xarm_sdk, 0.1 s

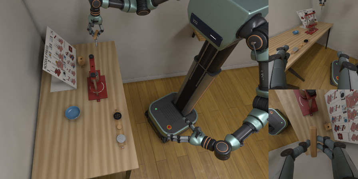R 551 -503 324, 11 0 -99, 81 -58 9, 12, tips 0 -14 145, 12 15 146, -12 15 147. L 445 300 255, 29 -86 -41, -96 -27 -11, 126, tips 0 75 145, 12 -74 147, -12 -74 147. Base. Camera 856 451 1152, -31 -44 -84, -86 51 5
right.set_servo_cartesian([551.1, -503.5, 324.0, 174.8, -3.6, 54.4])
right.set_gripper_position(79)
right.move_thumb(0.0, -13.8, 145.1)
right.move_index(11.5, 15.4, 146.2)
right.move_middle(-11.5, 14.7, 146.6)
left.set_servo_cartesian([444.9, 300.5, 254.7, -164.6, -64.6, -88.2])
left.set_gripper_position(850)
left.move_thumb(0.0, 75.1, 145.4)
left.move_index(11.5, -74.1, 146.5)
left.move_middle(-11.5, -74.1, 146.5)
base.move(0.0, 0.0, 0.0)

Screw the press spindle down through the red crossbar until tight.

right.set_servo_cartesian([585.7, -467.8, 350.9, 174.2, -3.3, 58.0])
right.set_gripper_position(0)
right.move_thumb(0.0, 11.0, 131.6)
right.move_index(11.5, -3.3, 138.0)
right.move_middle(-11.5, -6.0, 136.9)
left.set_servo_cartesian([444.8, 300.7, 254.6, -164.7, -64.7, -88.1])
base.move(0.0, -0.2, 0.0)
